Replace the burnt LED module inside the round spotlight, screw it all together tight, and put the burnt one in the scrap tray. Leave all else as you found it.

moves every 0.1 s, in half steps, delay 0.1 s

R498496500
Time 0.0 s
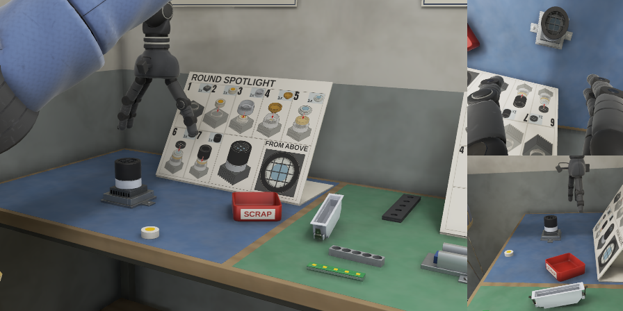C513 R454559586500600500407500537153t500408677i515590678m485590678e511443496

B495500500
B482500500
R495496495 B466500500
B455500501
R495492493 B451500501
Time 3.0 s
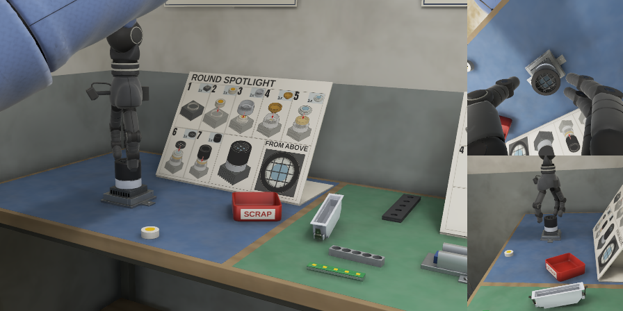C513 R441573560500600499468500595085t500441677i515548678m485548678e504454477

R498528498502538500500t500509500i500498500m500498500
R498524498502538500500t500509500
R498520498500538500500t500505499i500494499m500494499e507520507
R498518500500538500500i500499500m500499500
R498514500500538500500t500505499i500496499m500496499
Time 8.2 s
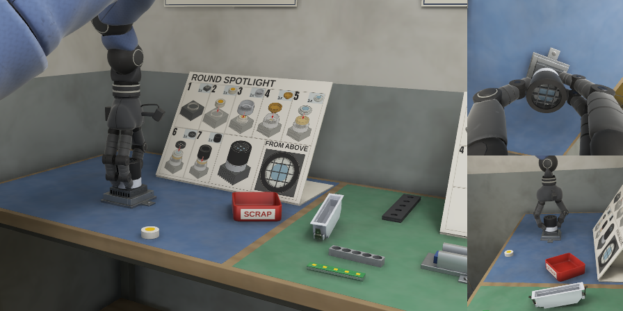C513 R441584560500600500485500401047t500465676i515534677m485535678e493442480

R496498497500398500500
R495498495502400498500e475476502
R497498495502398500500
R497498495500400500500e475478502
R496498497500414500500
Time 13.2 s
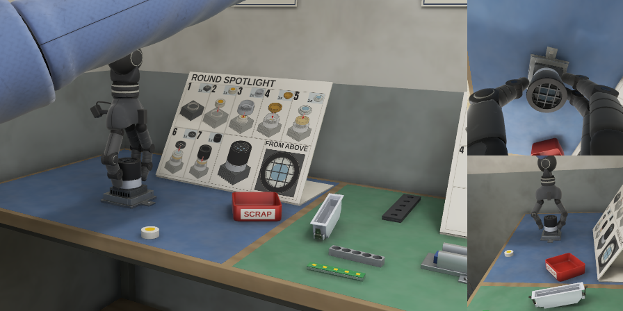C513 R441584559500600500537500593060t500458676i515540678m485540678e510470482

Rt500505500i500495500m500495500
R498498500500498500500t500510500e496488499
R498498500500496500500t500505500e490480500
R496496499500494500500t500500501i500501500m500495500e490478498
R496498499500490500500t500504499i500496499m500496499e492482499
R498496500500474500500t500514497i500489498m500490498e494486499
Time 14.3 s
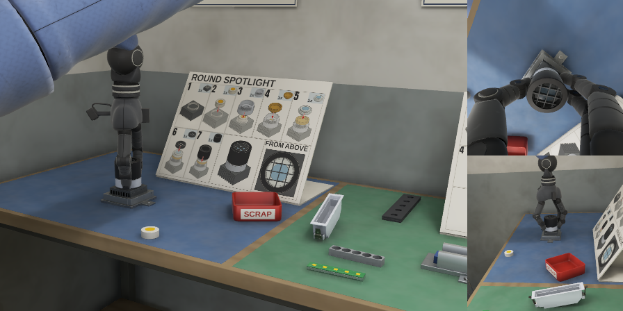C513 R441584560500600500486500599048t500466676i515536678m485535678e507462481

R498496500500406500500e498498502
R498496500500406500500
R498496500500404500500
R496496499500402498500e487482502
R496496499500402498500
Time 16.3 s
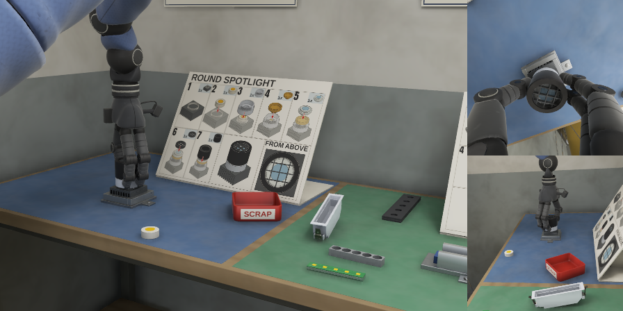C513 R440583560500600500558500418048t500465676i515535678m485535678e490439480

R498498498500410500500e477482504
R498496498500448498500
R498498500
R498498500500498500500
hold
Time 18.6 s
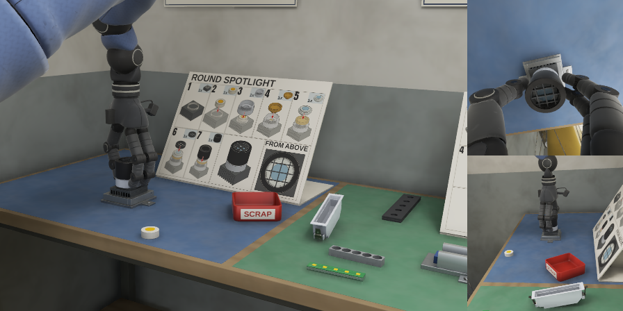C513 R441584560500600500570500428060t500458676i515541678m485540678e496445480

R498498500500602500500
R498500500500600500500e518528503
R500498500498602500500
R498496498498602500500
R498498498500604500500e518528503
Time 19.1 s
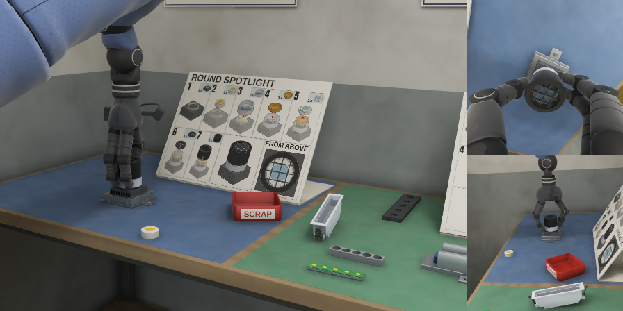C513 R441583560500600500475500403060t500458676i515541678m485540678e500451480

R498498500500602500500
R498498498500600500500e514524503
R498498498500598500500
R498496498500598500500
R498496500500598500500e511524504
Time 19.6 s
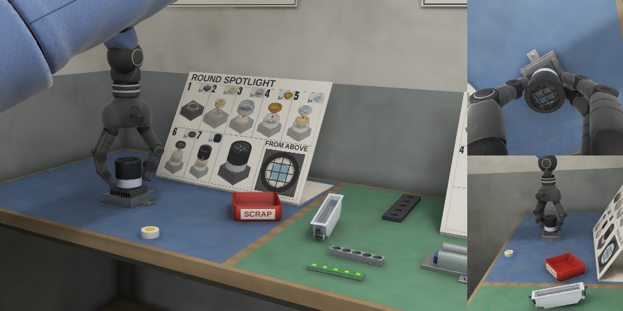C513 R441583560500600500411500454060t500458676i515541678m485540678e504458480

R498498500498596500500
R496498497500598500500e509522504
R496498497500598500500
R496496497500596500500e512522500
R496498499500596500500
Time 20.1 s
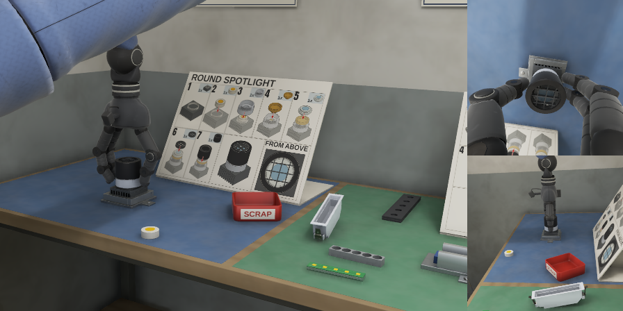C513 R441583560500600500413500549060t500458676i515541678m485540678e507463481

R496498497500598500500e510522502
R498498498500598500500
R498496500500596500500e510522502
R496498499500598500500
R494498499500598500500e507522505
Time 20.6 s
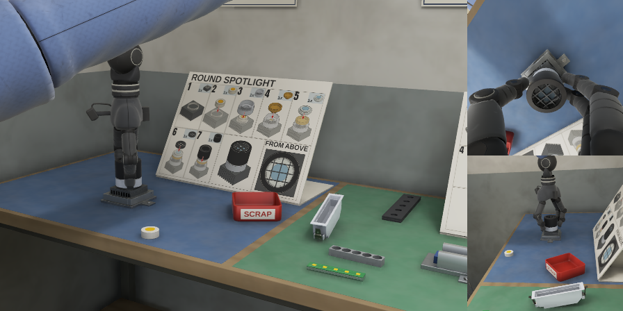C513 R441583560500600500483500599060t500458676i515541678m485540678e510468481

R496498499500578500500
R498496500500544500500
hold
hold
hold
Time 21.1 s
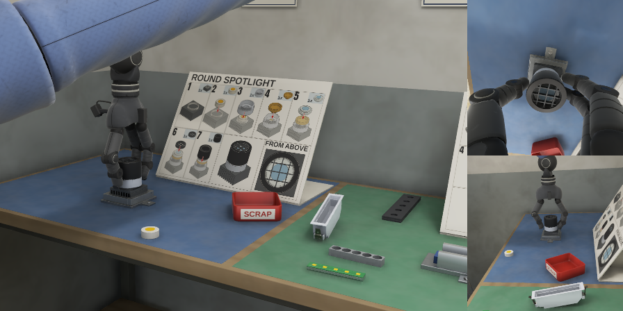C513 R441583560500600500538500593060t500458676i515541678m485540678e511471482

R496498497500496500500t500507500i500493500m500493500e496490497
Rt500502500i500499500m500499500e492480497
R496496499500496500500t500510498i500493499m500493499e492478497
R498496500500492500500t500505500i500501500m500501500e492482499
R498498498500476500500t500500501e494486497
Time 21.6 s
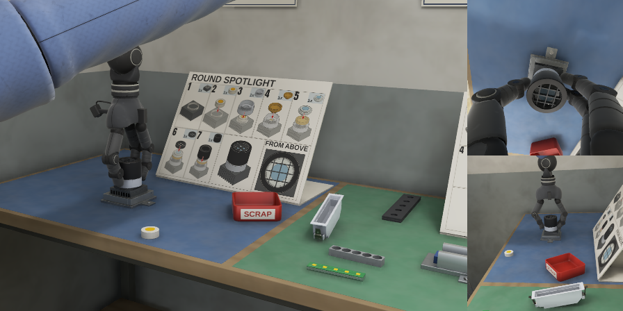C513 R440583560500600500536500593054t500462676i515538678m485538678e509468482

R498498498500454500500t500507499i500494499m500494499
R500498500500430500500t500516495i500486497m500486497
R500498500500412500500t500523493i500480496m500481496e494486499
R498496500500404500500t500522493i500482496
R498496500500402500500t500523493i500481496m500481496e490480498
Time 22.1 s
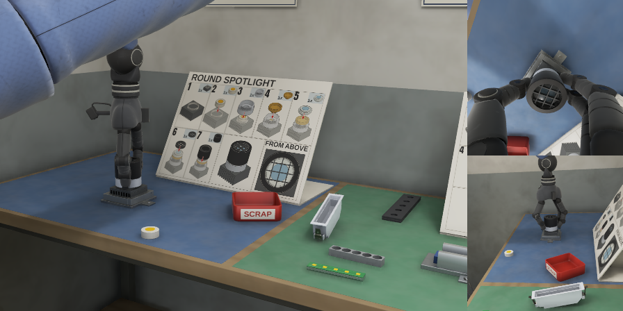C513 R441584560500600500488500599049t500465676i515536677m485536677e507464481

R498496500500404500500
R498496500502406498500i500482496m500482496e498498500
R498496500500408498500
R498496500500408500500
R496496499500404500500e492484499
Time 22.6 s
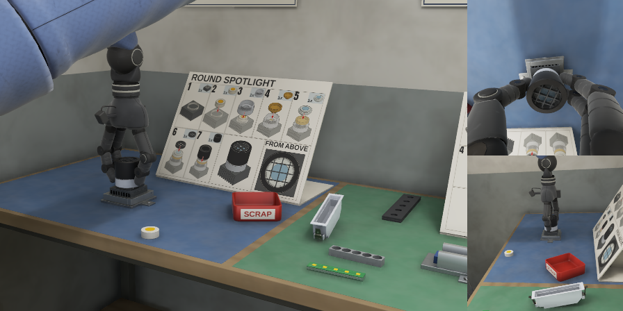C513 R441583560500600500421500562048t500465676i515535678m485535678e506460481

R496496499500404500500
R496496499500400498500e486480501
R496496501500402500500
R496496499500400500500e486480499
R496496499500400500500
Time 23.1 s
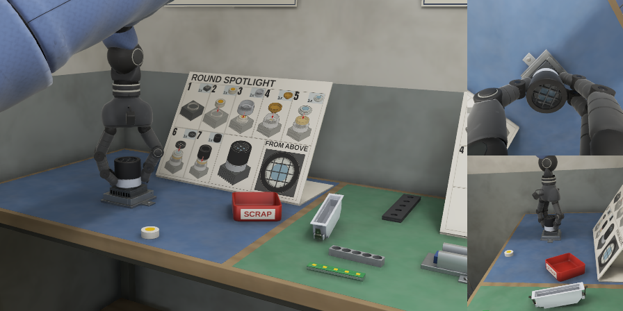C513 R441583560500600500402500478048t500465676i515535678m485535678e503455480

R494496499500396498500e484476501
R494496499502398500500
R496496499500398500500e484476499
R496498497500398500500
R496498499500398500500e480476500
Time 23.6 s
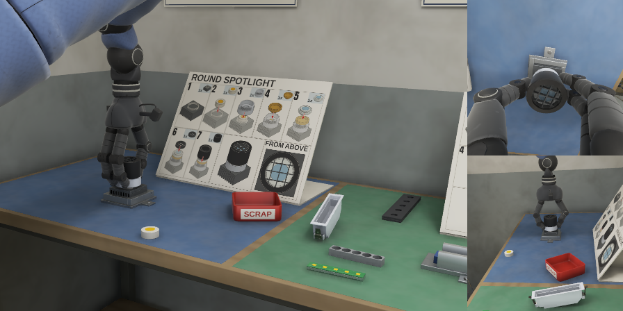C513 R441583561500600500467500406048t500465676i515535678m485535678e498448480

R496496497500398500500
R496496497500396500500
R496498497502396500500e482478501
R496498497502398500500
R496496497500398500500
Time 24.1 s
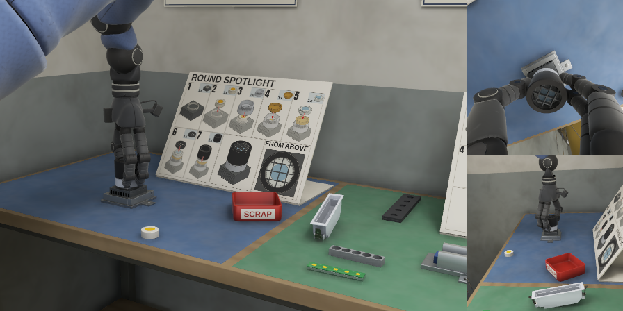C513 R440583561500600500549500413048t500465676i515535678m485535678e492442480

R496496497500408500500e480480500
R496498497500444500500
R498496498502480500500
hold
hold
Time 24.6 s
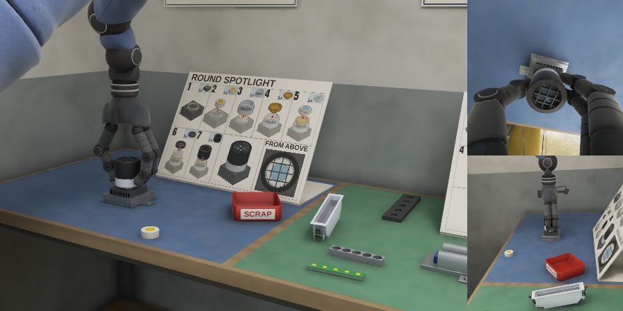C513 R440583560500600500594500467048t500465676i515535678m485535678e488437480

hold
Rt500517495i500487497m500487497
Rt500505499i500496499m500496499
Rt500499500i500501500m500501500
Rt500498500i500502500m500502500
Rt500497500i500503500m500503500
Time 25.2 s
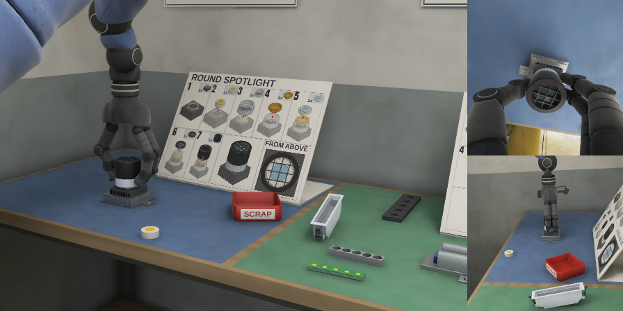C513 R440583560500600500594500467051t500463677i515536678m485536678e488437479

Rt500497500i500504500m500504500
hold
Rt500498500i500502500m500502500
R496498499500506500500t500498500e507512505
R496498499500528500500e522526504
R498498498500554500500
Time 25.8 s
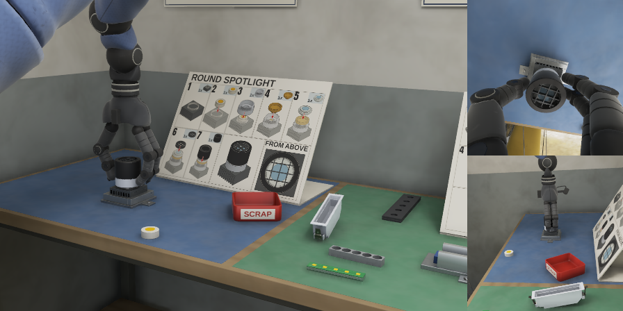C513 R440583560500600500594500466058t500459676i515540678m485540678e489437479

R498498498500578500500
R498498500500594500500
R498498500498600500500e519528506
R498498500498602500500
R498496500500602500500
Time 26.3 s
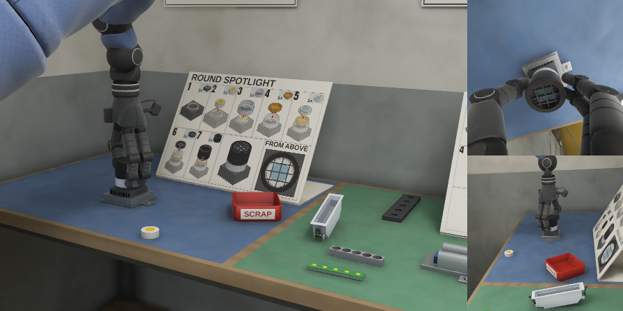C513 R441583560500600500548500413060t500458676i515540678m485540678e495444480

R498496500500602500500e522528502
R500498498500602500500
R498498500500602498500
R498498500500602500500e515528505
R498498500498602500500
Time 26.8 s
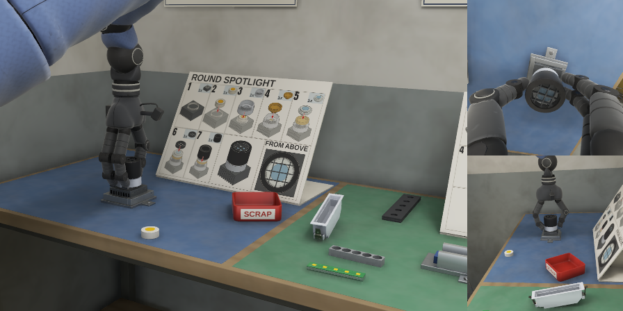C513 R441583560500600500459500409060t500458676i515540678m485540678e500451480

R498496498500600500500e514526503
R498498498500600500500
R498498498500598500500e516526503
R498498498500598500500
R496498499500596500500e514524503
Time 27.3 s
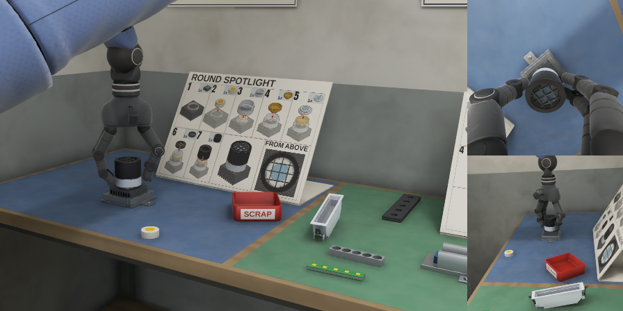C513 R441583560500600500405500470060t500458676i515540678m485540678e504457480

R496498497500596500500
R496496497500598500500e512522502
R498498498500598500500
R498498500500598500500e510520502
R496498499500596502500
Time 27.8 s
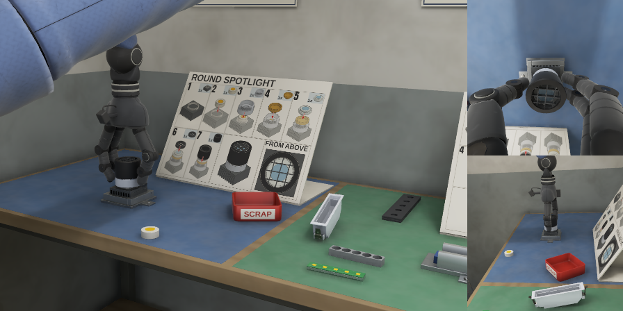C513 R441583560500600500422500562060t500458676i515540678m485540678e507463481

R496496497500598502500
R498496498500598500500e509522504
R496498499500598500500
R494498499500598500500e505520505
R496500497498584500500
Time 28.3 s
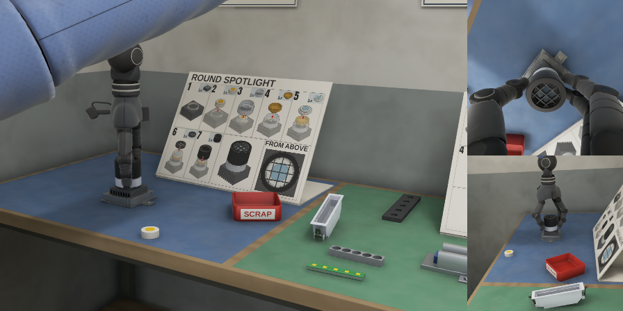C513 R441583560500600500490500600060t500458676i515540678m485540678e510468481

R498496500500546500500
hold
hold
hold
R496498499500498500500t500505500i500494500m500494500e496492499
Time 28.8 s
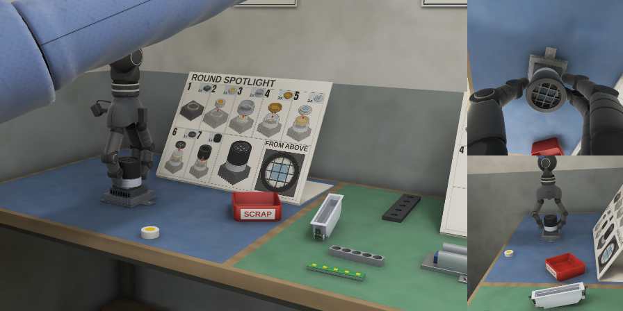C513 R441583560500600500537500593060t500458676i515540678m485540678e510470482

R496498499500496500500i500490500m500490500e492482499
R498496500500494500500t500505500i500496500m500496500e490478498
R498496498500492500500t500505500i500501500m500501500e492482499
R498496498500476500500t500508498i500495499m500495499e494486499
R498498498500454500500t500516496i500486497m500487497
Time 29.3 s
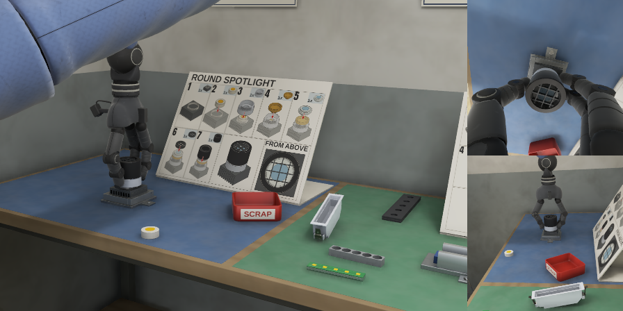C513 R441583560500600500533500594052t500462677i515536678m485536678e508465481

R498498500500430500500t500522493i500479495m500479495
R498496500500414500500e492484499
R498496500500406500500t500523493i500480495m500480495
R498496498500402498500e488480498
R498496498500404498500e498498500
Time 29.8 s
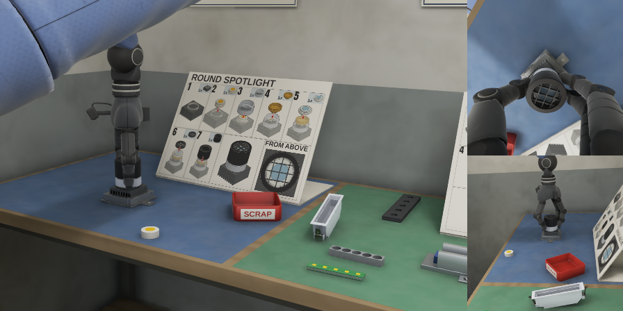C513 R441583560500600500479500598048t500464676i515535678m485535678e506461481

R498496500500408500500
R498496500500410500500
R496496499500406500500e490482500
R496496499500404498500
R496496499500402498500e488480500
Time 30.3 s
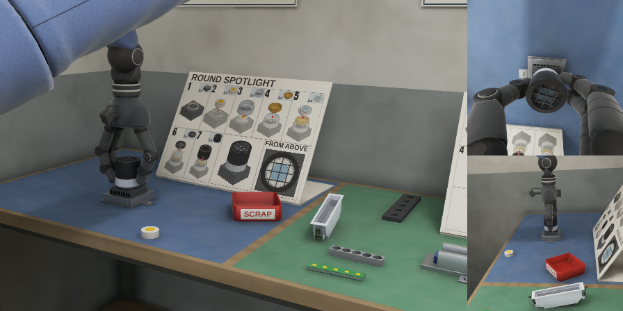C513 R441583560500600500408500540048t500464676i515535678m485534678e505458480

R498496500500404500500
R498496500500402500500e486480499
R496496499500398500500
R496496499500396500500e484478499
R496496499500398500500
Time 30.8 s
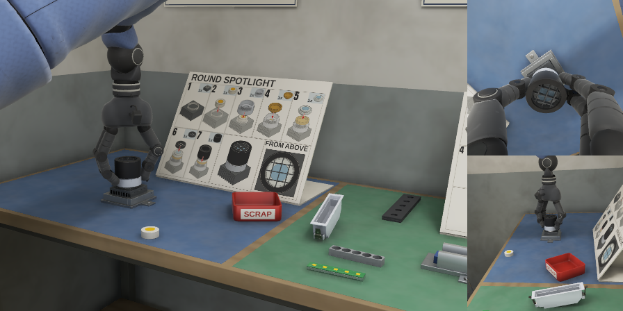C513 R441583560500600500412500453048t500464676i515534678m485534678e501452480

R496496499502400500500e484478499
R496496499502398500500
R496496499500398500500
R496496499500396498500e479478502
R496496499500398500500
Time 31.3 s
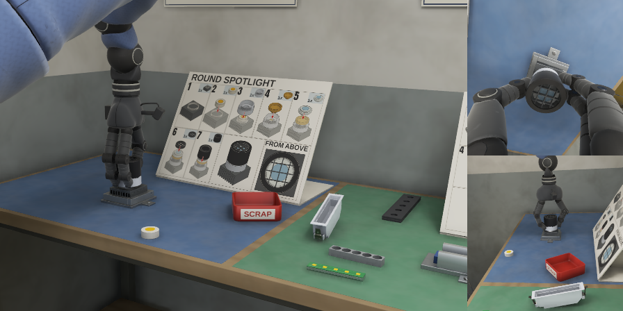C513 R441583560500600500486500401048t500464676i515534678m485534678e496446480

R496496497500398500500e480476500
R496496497502398500500
R496496497502398500500e478476500
R496496497500398500500
R496496497500398500500
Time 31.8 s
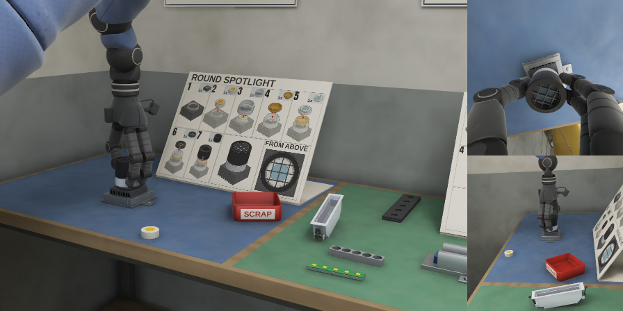C513 R441583560500600500571500430048t500464676i515534678m485534678e490438480

R496496497500398500500e476478500
R496496497502398500500
R496496497502404500500
R498490498500440500500
R498484500500476500500e507502497
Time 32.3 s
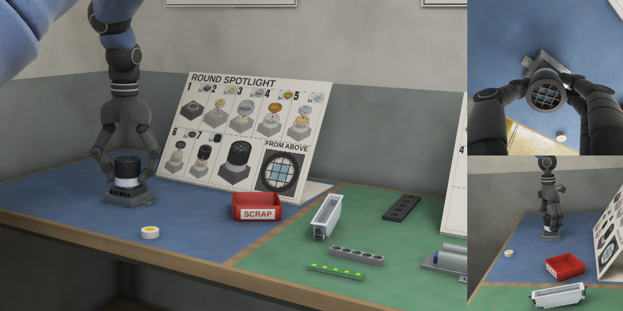C513 R440583560500600500600500506048t500464676i515534678m485534678e483432479

R498480500e519512495
R498482498e523516496
R498484500e521518498
R496488499e520520502
R496492499e520522502
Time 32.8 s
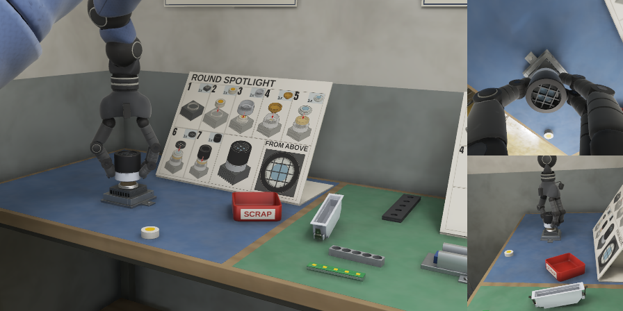C513 R440579560500600500597500524048t500464676i515534678m485534678e486433478

Re518522503
hold
hold
hold
R487488504e511516508
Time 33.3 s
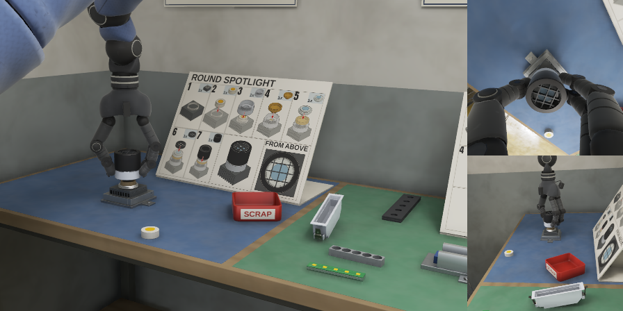C513 R440579560500600500597500524048t500464676i515534678m485534678e489436477

R476480510e518530513
R456480520e515544531
R433486530e493540548
R418492538e462522560
R409498540e446510563
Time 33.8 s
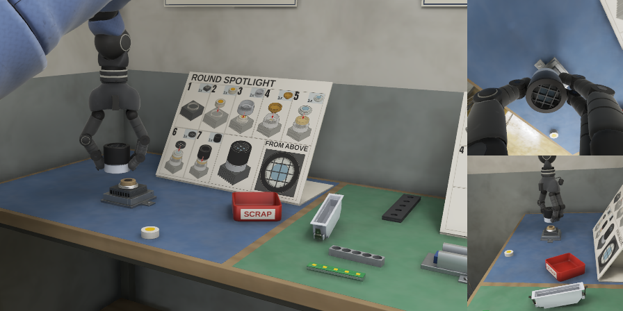C513 R434576563500600500597500524048t500464676i515534678m485534678e490443483

R411512541e443516565
R420530534e450528564
R445552524e467538557
R467564512e485544546
R487558504e498542530
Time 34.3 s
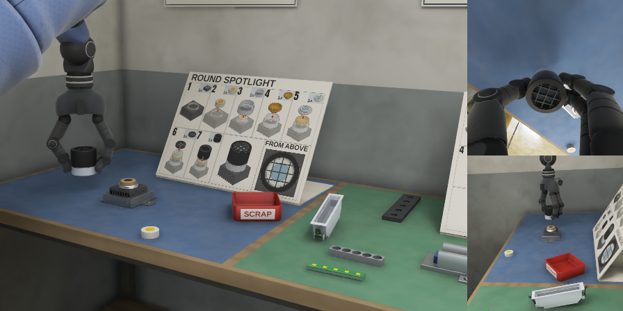C513 R411582574500600500597500524048t500464676i515534678m485534678e476447499

R496540501e505532517
R496520497e504520511
R496508497e503512507
R498502500e501508504
hold
